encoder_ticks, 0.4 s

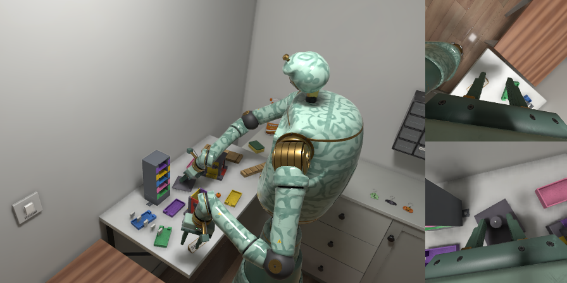R joints 56 11 -95 72 42 -78 114, 523 -55 52, 57 -9 -82, -16 -99 -1, 44. L joints -15 37 0 129 63 -115 -13, 305 356 121, 24 11 -96, 92 29 26, 45. Torso joints 499. Base. Camera -2 1086 1082, 27 -79 -54, -93 -37 7
2684,2176,971,2870,2530,1161,3347,44,1874,2468,2046,3513,2769,738,1902,45,499,0,0,2048

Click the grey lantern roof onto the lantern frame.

2685,2175,972,2870,2532,1160,3346,2,1874,2468,2046,3513,2769,739,1902,45,499,0,0,2048
